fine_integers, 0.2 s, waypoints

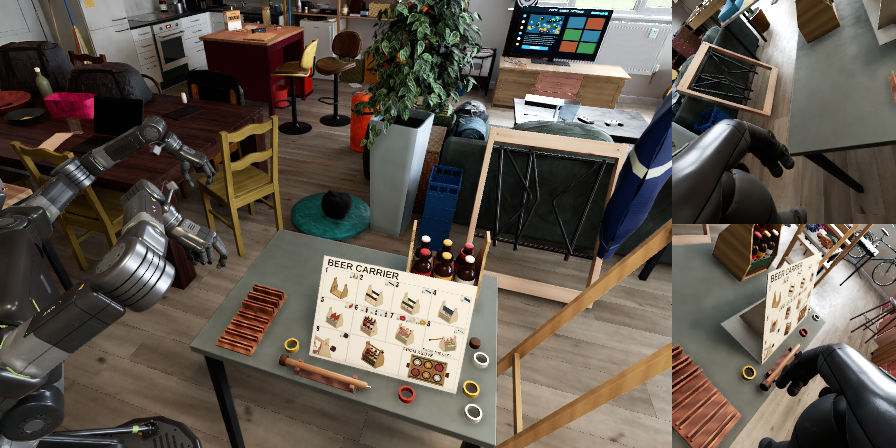R 431 -29 321, 2 0 -100, 84 -54 1, 51, tips 15 14 124, 23 79 125, 6 80 125, -10 40 66, -22 39 59. L 512 398 312, 1 0 -100, -94 34 -1, 37, tips 15 -21 124, 24 -73 125, 6 -73 125, -10 -41 66, -21 -38 59. Base. Camera 342 -851 993, 40 70 -59, 87 -49 1
43146,-2943,32090,27577,14981,248,5051,1498,1415,12413,2340,7942,12503,600,7988,12485,-990,4043,6638,-2161,3871,5938,51217,39799,31247,-17965,25686,-27,3711,1513,-2094,12421,2359,-7322,12534,634,-7288,12524,-973,-4065,6599,-2091,-3847,5931,0,0,0

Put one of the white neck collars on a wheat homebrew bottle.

43009,-2780,32148,27574,14981,242,5030,1537,1444,12413,2337,7909,12503,597,7993,12481,-994,4060,6593,-2115,3917,5908,51085,39966,31256,-17967,25682,-26,3759,1499,-2105,12422,2333,-7396,12509,635,-7282,12528,-975,-4062,6606,-2059,-3852,5940,510,-612,1
